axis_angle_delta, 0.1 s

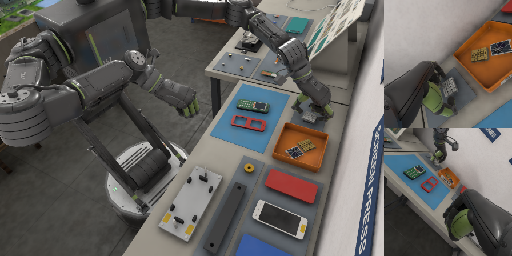R 401 -2 93, 16 8 -98, 89 43 18, 0, tips 21 44 81, 17 48 124, 6 44 75, -10 40 66, -23 39 60. L 667 271 14, 1 0 -100, -100 -3 -1, 32, tips 16 -15 107, 16 -79 108, 6 -43 74, -10 -41 66, -21 -39 60. Base. Camera 822 -403 655, -49 47 -73, 76 65 -9

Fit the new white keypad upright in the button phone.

right position: 0.0 0.0 0.0; thumb: 0.0 0.0 0.0; index: 0.0 0.0 0.0; middle: 0.0 0.0 0.0; ring: 0.0 0.0 0.0; little: 0.0 0.0 0.0
left position: 0.1 0.0 -0.5; gripper: 3.1; thumb: 0.0 0.0 0.0; index: 0.0 0.1 0.1; middle: 0.0 0.0 0.0; little: 0.0 0.0 0.0
base: 0.0 0.0 0.0
